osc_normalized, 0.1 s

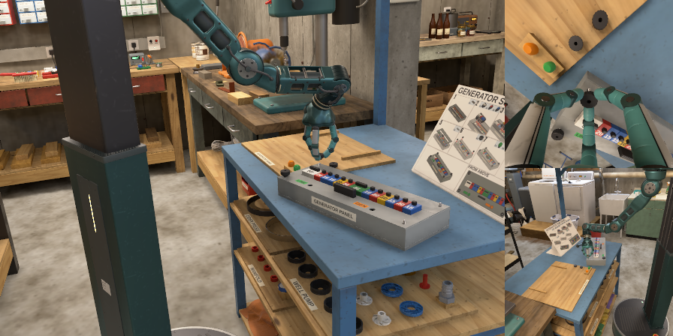R 481 -167 99, 0 0 -100, -4 -100 0, 21, tips 0 -18 152, 16 9 152, -17 10 152. Base. Camera -604 -1105 576, 62 71 -34, 74 -67 -6

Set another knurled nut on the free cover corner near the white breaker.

[0.000, 0.000, 0.000, 0.000, 0.000, 0.000, 0.91, 0.000, 0.000, 0.000, 0.000, 0.000, 0.000, 0.000, 0.000, 0.000, 0.000, 0.000, 0.000]
